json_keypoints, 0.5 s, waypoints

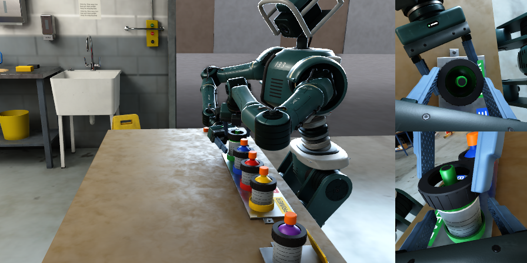R 263 54 47, -37 87 -33, 92 39 1, 82. L 261 60 110, -13 -49 -86, -97 26 0, 67. Base. Camera 507 1292 490, -8 -95 -29, -100 8 1
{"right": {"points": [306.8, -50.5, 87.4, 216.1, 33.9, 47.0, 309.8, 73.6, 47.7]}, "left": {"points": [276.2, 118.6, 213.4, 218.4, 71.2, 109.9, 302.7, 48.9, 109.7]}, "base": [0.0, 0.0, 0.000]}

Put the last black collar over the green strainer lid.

{"right": {"points": [307.4, -49.9, 87.9, 236.3, 42.7, 47.7, 290.2, 65.6, 47.6]}, "left": {"points": [276.3, 118.7, 213.8, 223.3, 70.1, 110.2, 298.0, 50.3, 110.1]}, "base": [-0.2, 0.1, 0.000]}
